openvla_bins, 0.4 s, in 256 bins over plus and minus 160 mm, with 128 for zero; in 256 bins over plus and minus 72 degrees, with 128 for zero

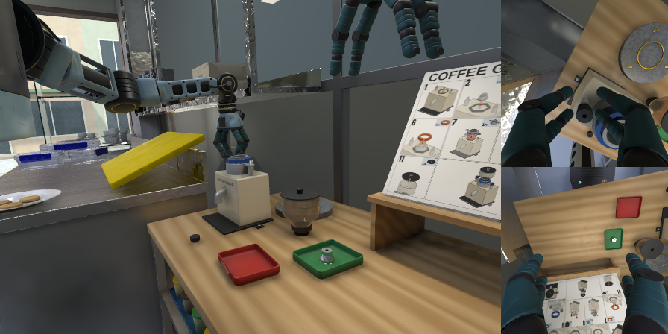R 171 -147 379, 6 98 18, -36 -15 92, 112, tips 19 -66 131, 19 66 131, -19 66 131, -19 -66 131. L -59 -47 944, 10 96 25, 87 4 -50, 33, tips 18 25 131, 19 -24 131, -19 -24 131, -19 24 131. Base. Camera 324, -6 -98 -18

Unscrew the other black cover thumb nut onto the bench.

128 128 128 128 128 128 255 128 128 128 128 128 128 128 128 128 128 128 128 133 129 121 131 187 138 74 128 128 128 128 128 128 128 128 128 128 128 128 128 128 128
